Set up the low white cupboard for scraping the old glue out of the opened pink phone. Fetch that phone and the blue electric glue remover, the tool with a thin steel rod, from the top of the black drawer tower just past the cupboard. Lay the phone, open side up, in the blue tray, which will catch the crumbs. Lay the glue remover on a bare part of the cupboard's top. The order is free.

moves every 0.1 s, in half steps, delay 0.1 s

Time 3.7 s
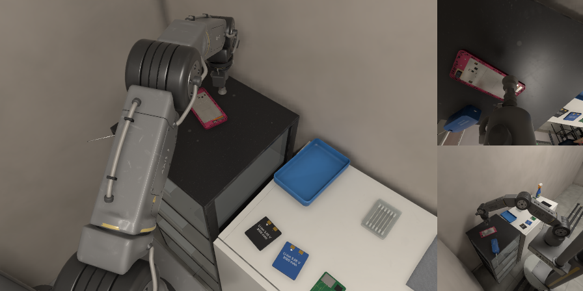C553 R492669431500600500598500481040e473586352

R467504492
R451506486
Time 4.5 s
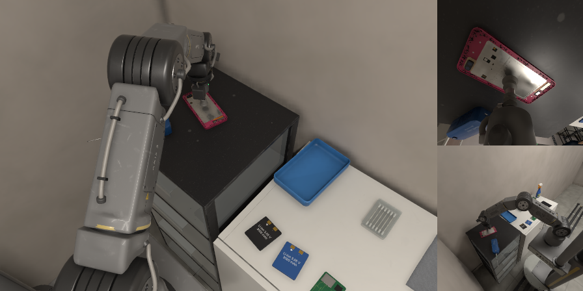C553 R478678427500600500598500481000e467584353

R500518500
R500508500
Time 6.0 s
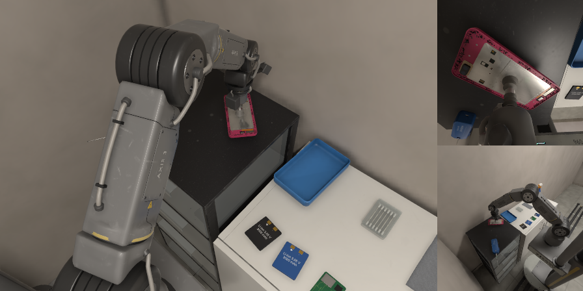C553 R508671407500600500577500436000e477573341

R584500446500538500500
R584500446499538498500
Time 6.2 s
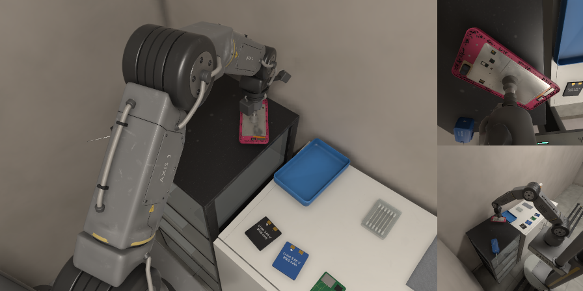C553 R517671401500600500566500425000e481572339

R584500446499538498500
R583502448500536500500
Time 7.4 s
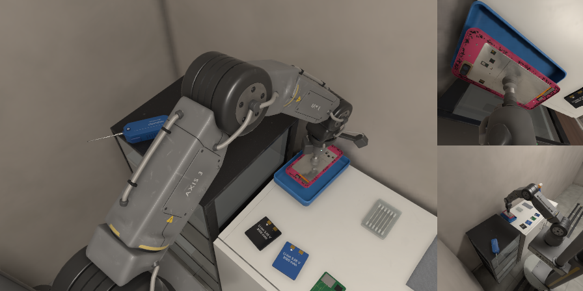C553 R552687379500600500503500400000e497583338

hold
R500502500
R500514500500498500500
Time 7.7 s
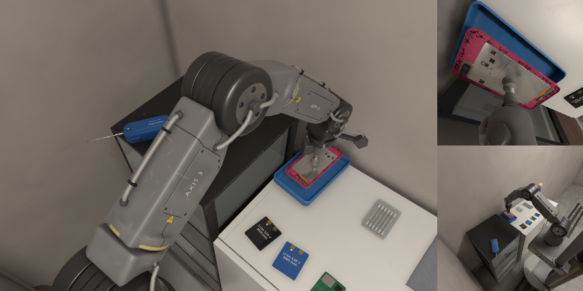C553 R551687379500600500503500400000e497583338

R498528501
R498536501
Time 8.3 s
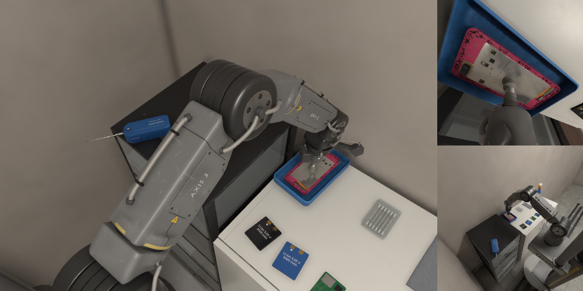C553 R551697379500600500504500400000e500589340

R500512500
hold
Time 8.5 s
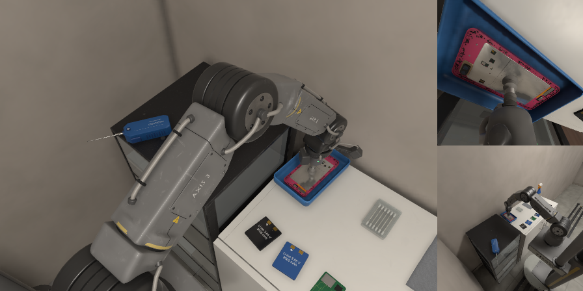C553 R551699379500600500504500400000e500590340

R500504500
hold
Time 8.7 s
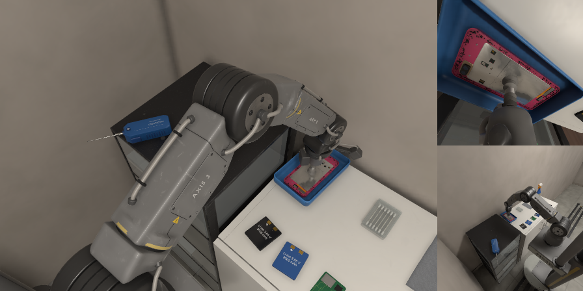C553 R551699379500600500504500400000e500590340

hold
R499502498500500500530
R499500498
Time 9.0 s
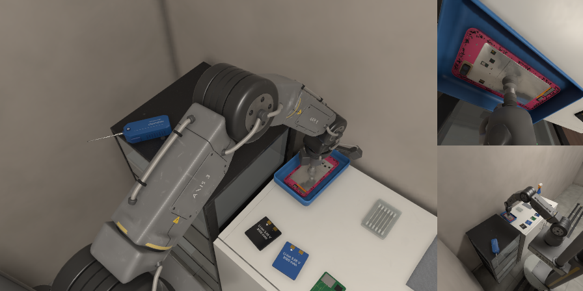C553 R551699379500600500504500400000e500590340

R499498498
R500494500
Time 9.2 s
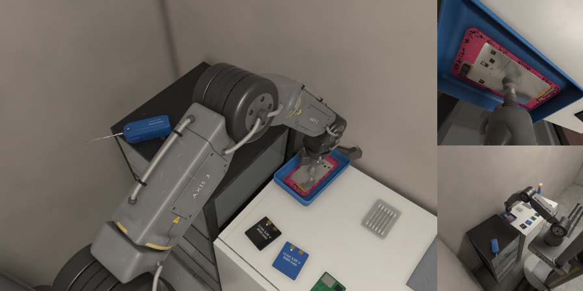C553 R551699379500600500504500400040e500590340

R500484500
R497472502500498500500
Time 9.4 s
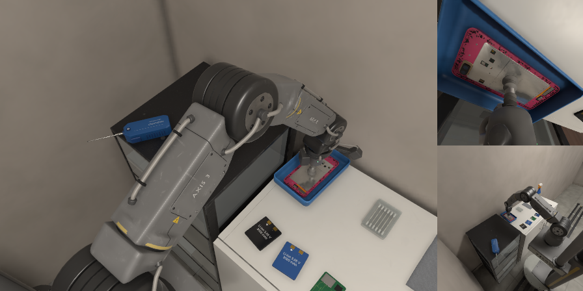C553 R551698379500600500504500400040e500590340

R483456503500494500500
R465444508500488500500
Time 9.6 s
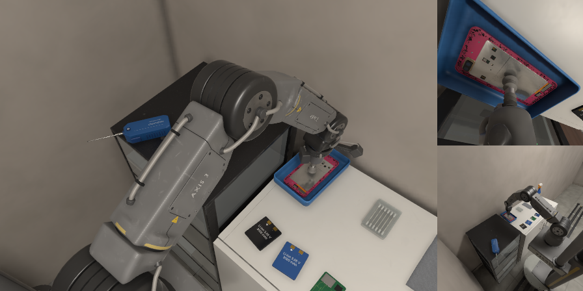C553 R551696379500600500504500400040e499588340

R443438514500482500500
R426438518500478500500
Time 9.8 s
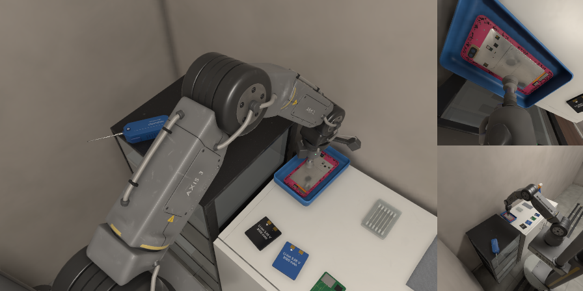C553 R546688380500600500510500401040e493579338

R416440519498476501500
R413444519498474501500
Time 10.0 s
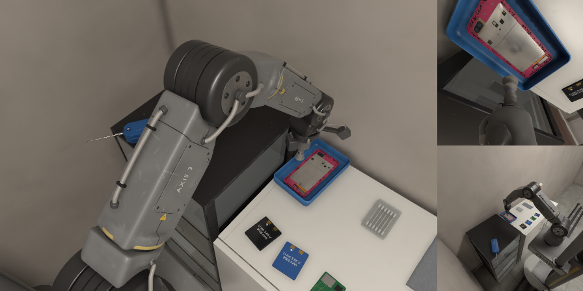C553 R537681382501600500519500402040e487573336

R412446522500474500500
R412446522500474500500
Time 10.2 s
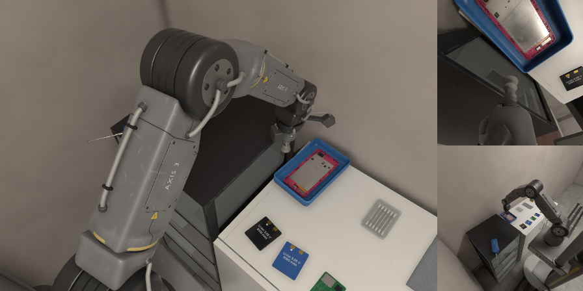C553 R527675384500600500529500404040e481567334

R411450520498474501500
R411454520498474501500
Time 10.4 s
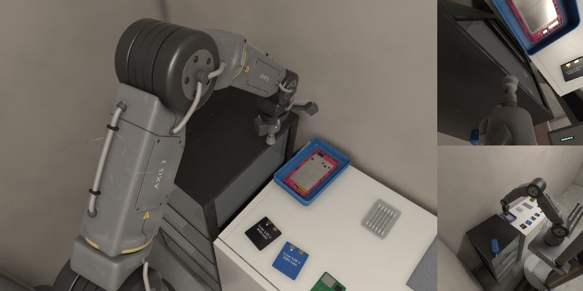C553 R517669387501600500538500408040e476563332

R408460522500474500500
R404468524501474502500
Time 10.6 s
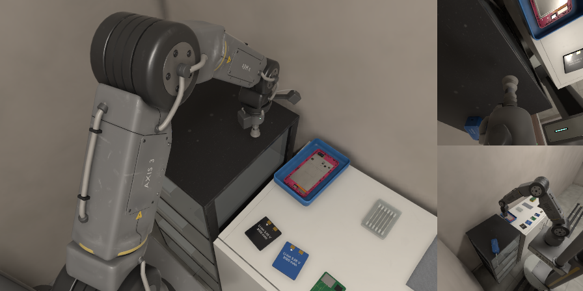C553 R507664389501600500547500412040e471559329

R402478523499476503500
R402486523498476501500
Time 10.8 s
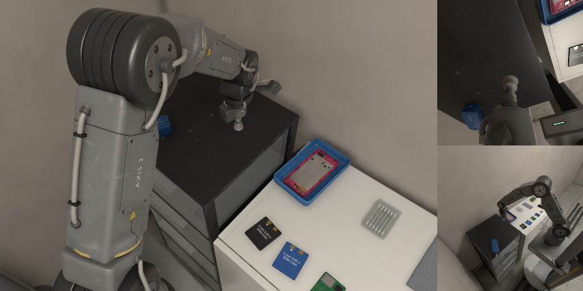C553 R497661392500600500556500417040e467558328

R399494523500474500500
R399500523500474500500
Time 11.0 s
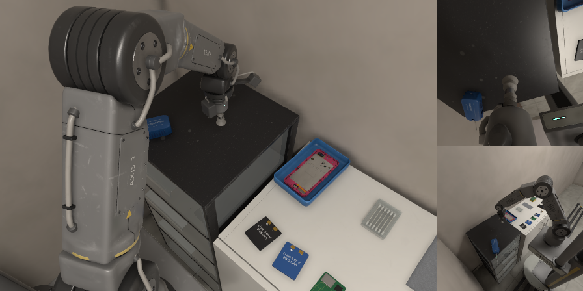C553 R485659394500600500564500423040e463557328

R397502524500474500500
R397502524500474500500
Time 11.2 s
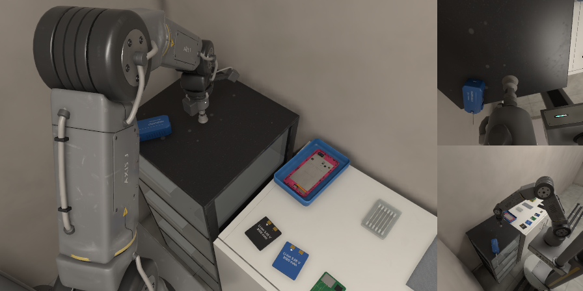C553 R477659396500600500569500428040e461557328

R397502524500474500500
R402506523500476500500
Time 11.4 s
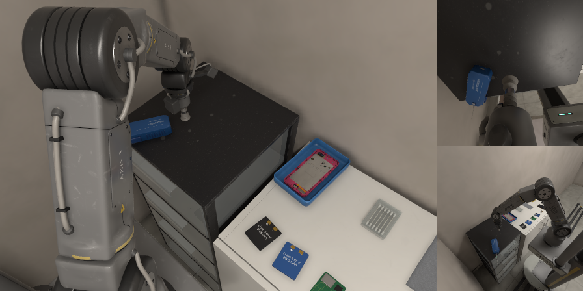C553 R465660399500600500576500435040e457557330

R408510522501480502500
R418510520501486502500
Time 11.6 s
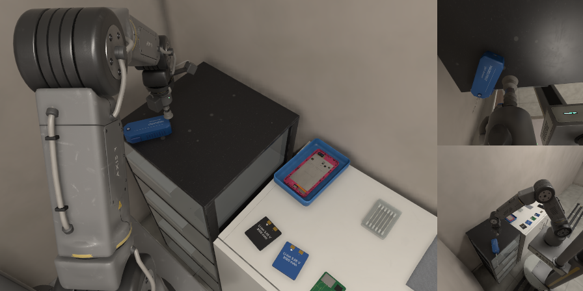C553 R454660401501600500582499443040e454558331

R438510515
R459508509500498500500
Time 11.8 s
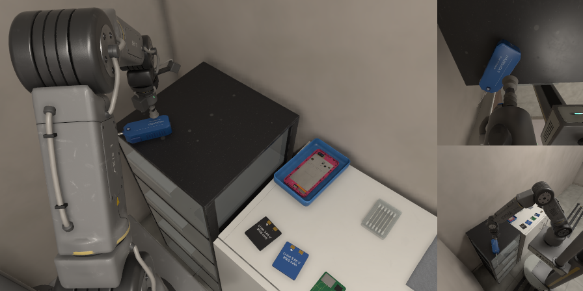C553 R443662404500600500586500448040e450560334

R479504504
hold
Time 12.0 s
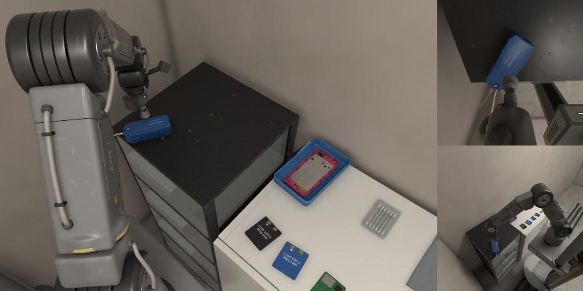C553 R439662405500600500586500448040e448561335

hold
hold
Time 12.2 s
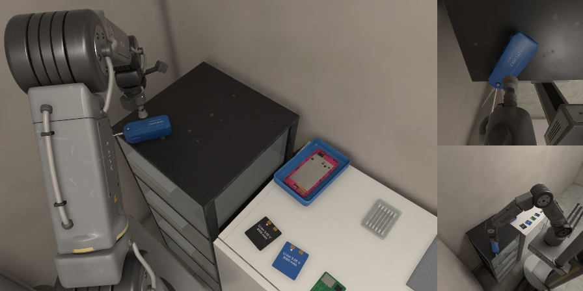C553 R439662405500600500586500448040e448561335

hold
R498518501
R498538501500500500460
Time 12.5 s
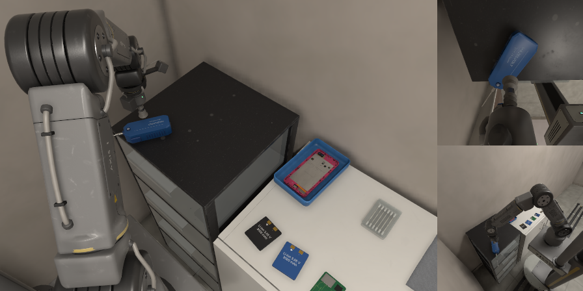C553 R439663405500600500586500448040e448561335

R498546501
R498542501
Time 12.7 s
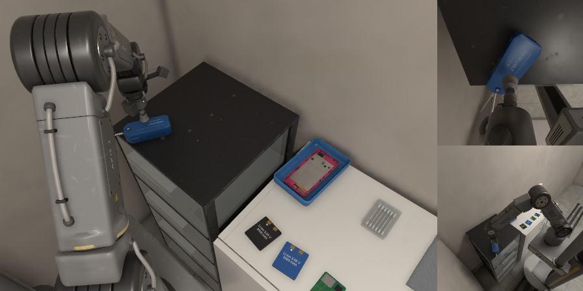C553 R439669405500600500586500448040e448564338

R500532500
R500522500
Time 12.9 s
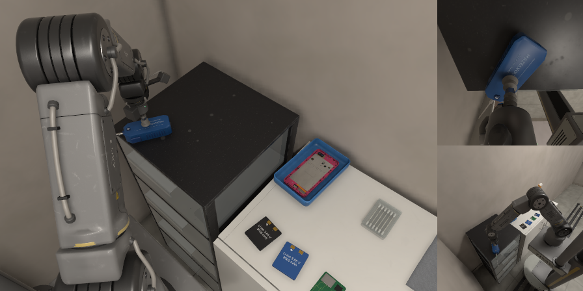C553 R439672405500600500586500448000e448565339

R500510500
hold
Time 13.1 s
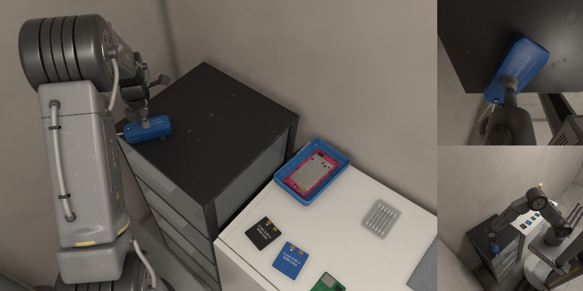C553 R439673405500600500586500448000e448566340

hold
R500496500
R503482498
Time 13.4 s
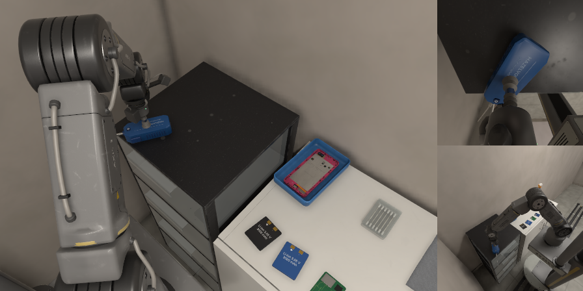C553 R439673405500600500586500448000e448566340

R519462488500504500500
R537454477500508500500
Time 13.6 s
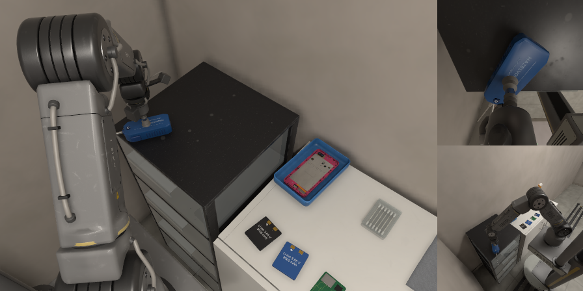C553 R440669404500600500585500447000e449563338

R561464462500514500500
R579478453500518500500
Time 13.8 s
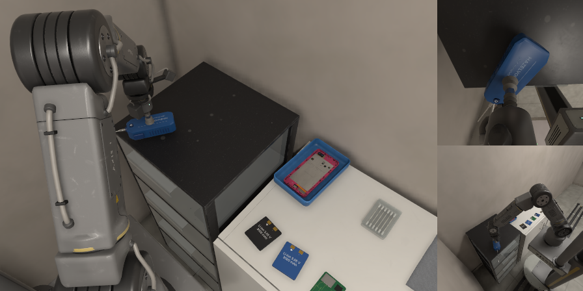C553 R447665400500600500582500443000e451559333

R587490446498518501500
R587498446498518501500
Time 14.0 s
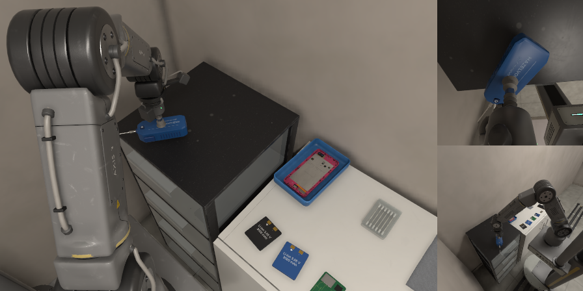C553 R454664396500600501579500439000e453558331

R588500445500518500500
R588498445499518498500
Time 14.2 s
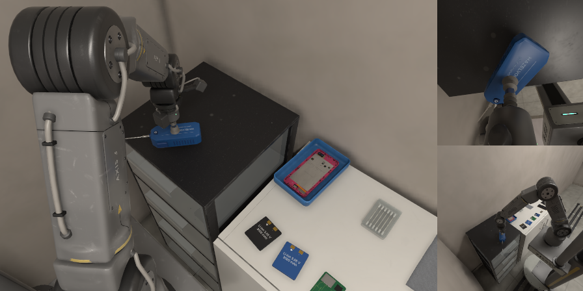C553 R466664388500600500574501432000e458554325

R588498445499518498500
R587500446500518500500
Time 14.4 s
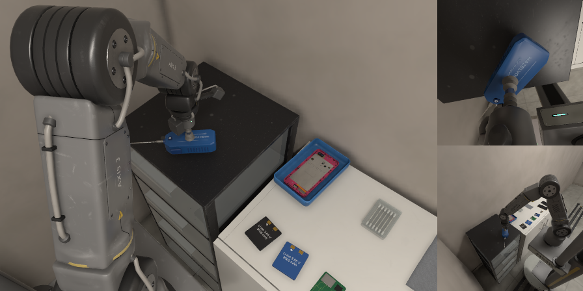C553 R476664382500600500569500427000e461553322

R587500446500518500500
R587498446500520500500
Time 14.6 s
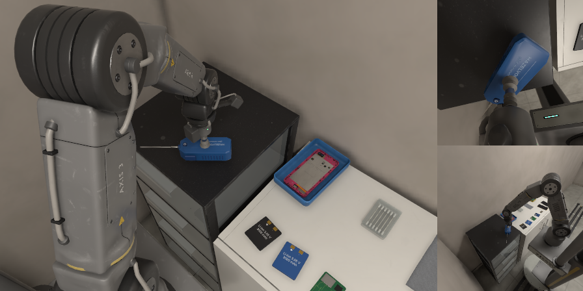C553 R486664376500600500563500423000e464552319

R588498445500518500500
R589500447499518498500
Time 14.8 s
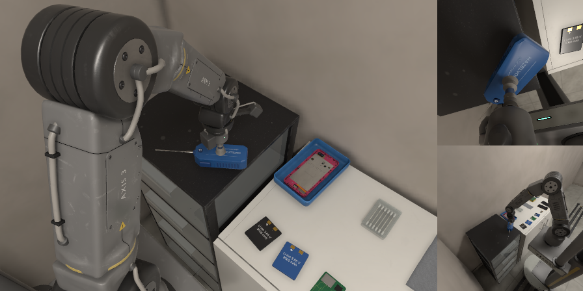C553 R495664370500600500558501418000e467551317

R588500448499518498500
R587500446500518500500
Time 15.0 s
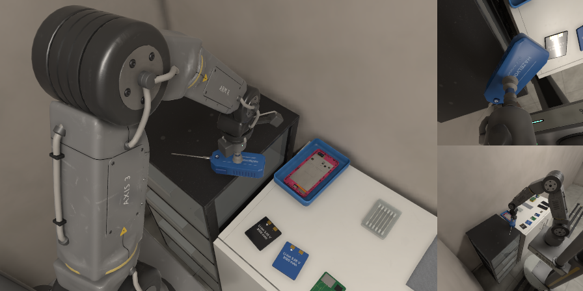C553 R505664364500600500552500414000e470551315

R588502445500518500500
R587508446500518500500
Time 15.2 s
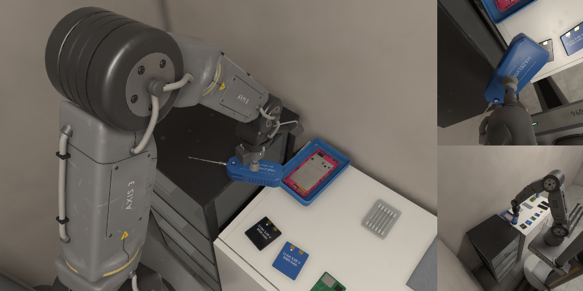C553 R513664359500600500547500412000e472551315

R585514447500518500500
R585520447500518500500e539518509
